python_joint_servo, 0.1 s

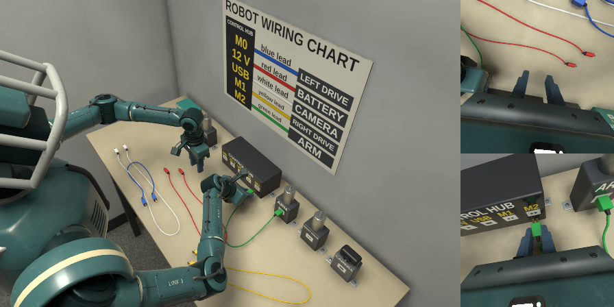R joints 45 5 -64 70 2 -66 -117, 609 -3 47, 71 -1 -71, 0 -100 1, 17. L joints 70 33 -76 89 73 -93 54, 499 156 131, 0 1 -100, -1 100 1, 34. Torso joints 496. Base. Camera 123 -541 954, 43 57 -70, 80 -61 0
right.servo_j([0.791, 0.085, -1.119, 1.223, 0.043, -1.158, -2.044])
right.gripper.move(0.017)
left.servo_j([1.221, 0.584, -1.327, 1.553, 1.280, -1.616, 0.937])
left.gripper.move(0.034)
torso.move(0.496)
base.move(0.000, 0.000, 0.000)

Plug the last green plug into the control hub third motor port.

right.servo_j([0.801, 0.073, -1.121, 1.188, 0.038, -1.139, -2.045])
right.gripper.move(0.000)
left.servo_j([1.221, 0.585, -1.327, 1.554, 1.279, -1.615, 0.937])
